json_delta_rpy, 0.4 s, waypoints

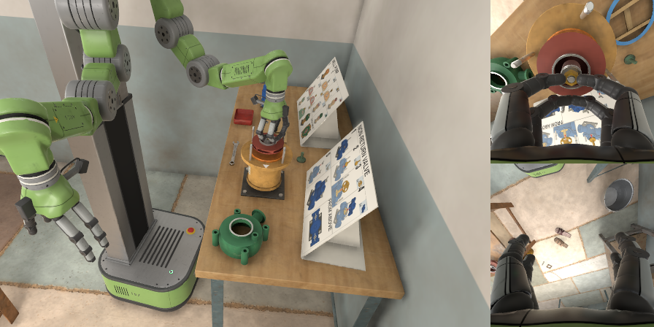R 204 -590 304, 0 0 -100, 99 -17 0, 126, tips 18 -74 147, 18 74 147, -18 74 147, -18 -74 147. L 528 6 214, 6 -3 -100, 42 91 0, 13, tips 18 13 130, 18 -17 130, -18 -6 130, -18 5 130. Base. Camera 619 -922 836, -15 77 -62, 97 23 5

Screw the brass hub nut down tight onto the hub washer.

{"right": {"position": {"x": 0.0, "y": 0.5, "z": 0.2}, "rotation": {"roll": 0.1, "pitch": -0.5, "yaw": 0.0}, "index": {"index_x": 0.0, "index_y": -0.1, "index_z": 0.0}, "middle": {"middle_x": 0.0, "middle_y": -0.1, "middle_z": 0.0}, "ring": {"ring_x": 0.0, "ring_y": 0.1, "ring_z": 0.0}}, "left": {"position": {"x": -3.0, "y": -4.8, "z": -2.0}, "rotation": {"roll": -0.1, "pitch": 0.1, "yaw": -15.3}, "grip": 0.00, "thumb": {"thumb_x": 0.0, "thumb_y": -18.9, "thumb_z": -12.8}, "index": {"index_x": 0.0, "index_y": 26.9, "index_z": -18.5}, "middle": {"middle_x": 0.0, "middle_y": 25.7, "middle_z": -21.7}, "ring": {"ring_x": 0.0, "ring_y": -25.7, "ring_z": -21.7}}, "base": {"forward": 0.1, "left": 0.0, "turn_left": 0.0}}
